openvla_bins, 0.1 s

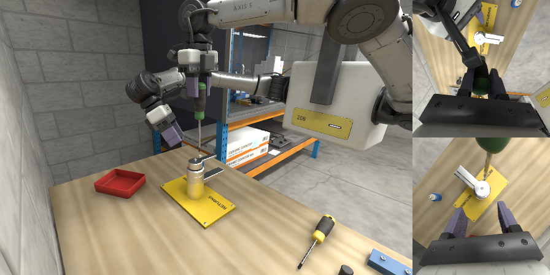R -93 0 595, 52 83 21, 1 23 -97, 61. L -21 -126 533, 0 94 34, 78 -21 59, 28. Base. Camera 426, 2 -93 -36

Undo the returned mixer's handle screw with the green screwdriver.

137 132 127 123 102 139 172 145 129 121 129 135 131 0 128 128 128
